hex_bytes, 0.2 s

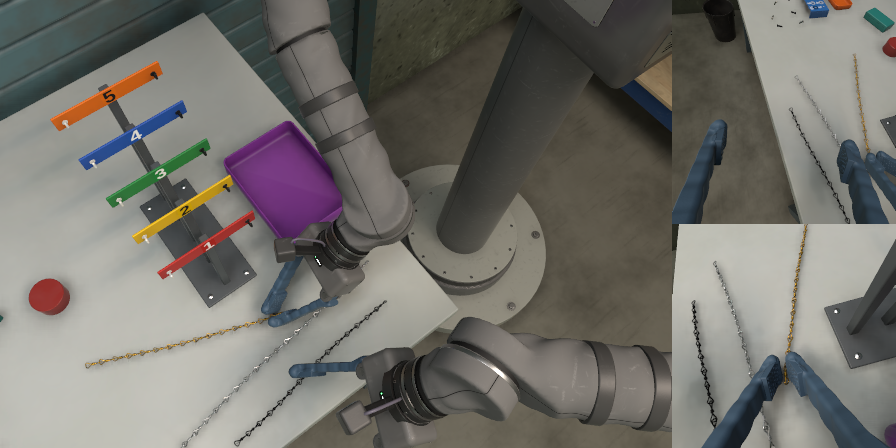R -84 858 236, -57 75 -34, -50 0 86, 6. L -20 749 64, -65 74 -15, -23 0 97, 124. Camera 885, 1 91 41, 100 -1 0

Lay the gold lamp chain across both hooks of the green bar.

8407B06BF8257DC7CBFFC800800800800800800000
